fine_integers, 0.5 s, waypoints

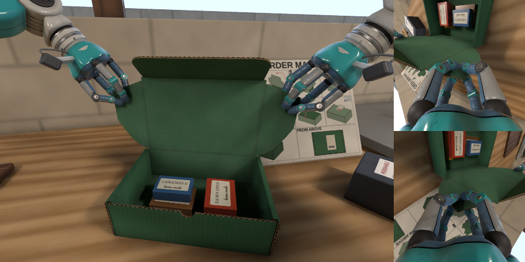R 546 -122 963, 5 64 -76, 69 53 49, 9, tips 0 -9 123, 13 0 123, 0 13 123, -17 0 123. L 551 223 963, 1 -64 -77, -72 53 -45, 1, tips 0 9 121, 10 0 123, 0 -5 122, -6 0 123. Base. Head 7 25. Camera 169 12 1075, 90 12 -42, 13 -99 0
54642,-12248,96337,-10599,-25548,-9637,876,0,-903,12320,1253,0,12336,0,1313,12349,-1654,0,12298,55137,22296,96319,10772,-25136,9114,79,0,899,12091,978,0,12270,0,-520,12207,-555,0,12307,0,0,0,1277,4370

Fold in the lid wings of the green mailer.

51807,-11566,96127,-17296,-23287,-11242,165,0,-256,12100,32,0,12013,0,549,12092,-884,0,12029,52217,21767,96044,17325,-23323,11077,0,-100,-884,10928,-2765,-300,8673,-200,3183,7856,3591,-200,7310,7,5,-1,1276,4391
